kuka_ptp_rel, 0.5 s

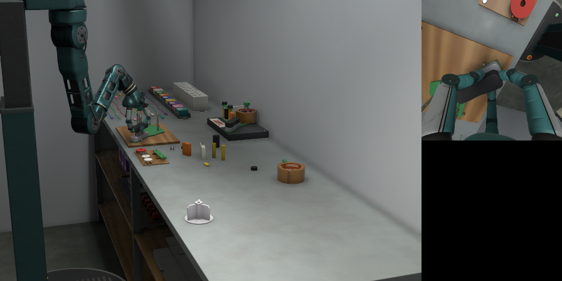R joints -48 5 127 -34 -105 -140, 341 199 870, 0 1 -100, -99 16 0, 30, tips 0 -24 152, 19 11 152, -22 13 152. Torso joints 652. Base. Camera -117 -2298 1526, 29 92 -27, 95 -30 0

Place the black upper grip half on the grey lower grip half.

PTP_REL {A1 -0.19, A2 -0.96, A3 -0.01, A4 -0.09, A5 1.36, A6 0.90}
GRIP(14.8)
